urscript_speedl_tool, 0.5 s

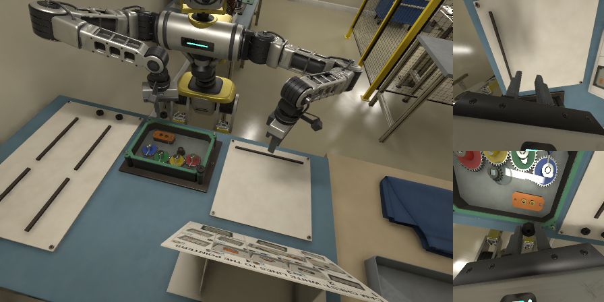R -168 574 618, -1 100 0, -98 -1 -20, 25. L 212 537 470, 0 100 0, -58 0 -82, 28. Base. Camera 692, 8 77 63, 99 -11 0

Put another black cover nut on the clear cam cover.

speedl(in_tool([0.111, -0.242, 0.001, 0.00, 0.00, -1.42]), a=5) # right
rq_move(215) # right
speedl(in_tool([0.000, 0.000, 0.000, 0.00, 0.00, 0.00]), a=5) # left
rq_move(190) # left
set_base([0.000, 0.000, 0.000])
